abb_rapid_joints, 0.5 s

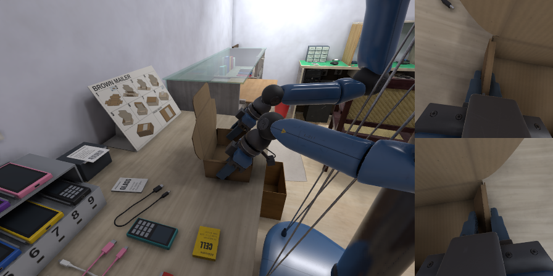R joints -21 -17 107 -11 -51 14, 448 -109 871, 63 8 -77, 18 -98 4, 27. L joints -33 -16 103 -27 -62 50, 416 103 846, 58 10 -81, 16 -99 -1, 13. Torso joints 777. Base. Camera 266 567 1266, 34 -79 -51, -93 -37 -3
T_ROB_R: MoveAbsJ [-21.3,-17.4,106.8,-11.4,-51.2,14.0], vmax, fine, tool0;
T_ROB_R: g_MoveTo 27.3;
T_ROB_L: MoveAbsJ [-33.0,-16.5,103.1,-27.0,-61.7,49.7], vmax, fine, tool0;
T_ROB_L: g_MoveTo 13.0;
Set_torso [776.8];
Set_base [0.0,0.0,0.0];

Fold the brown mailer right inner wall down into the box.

T_ROB_R: MoveAbsJ [-21.4,-15.7,104.0,-11.0,-52.9,15.9], vmax, fine, tool0;
T_ROB_R: g_MoveTo 26.9;
T_ROB_L: MoveAbsJ [-33.2,-16.3,102.5,-27.3,-61.5,50.0], vmax, fine, tool0;
T_ROB_L: g_MoveTo 6.2;
Set_base [0.1,0.0,0.0];
